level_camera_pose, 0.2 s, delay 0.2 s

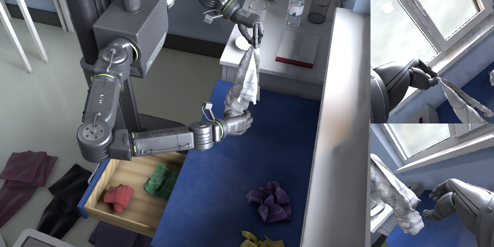R 144 887 780, 15 45 88, 99 -1 -17, 32, tips 13 17 104, 17 62 105, 3 62 105, -11 62 102, -24 63 92. L 196 719 913, 34 89 -29, -80 44 41, 0, tips 13 -37 104, 21 -42 106, 2 -38 105, -10 -38 102, -23 -40 92. Base. Camera 1217, -2 77 64, 100 3 0
R536722445515545588599499483032t500500500i500500500m500500500r500500500l500500500 L549680478534589471420544541000t500500500i500500500m500500500r500500500l500500500 B500500500

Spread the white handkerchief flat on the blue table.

R537719449523546586596500474032r500499500 L550679480542588481414546523000t502481490i495513495m502505497
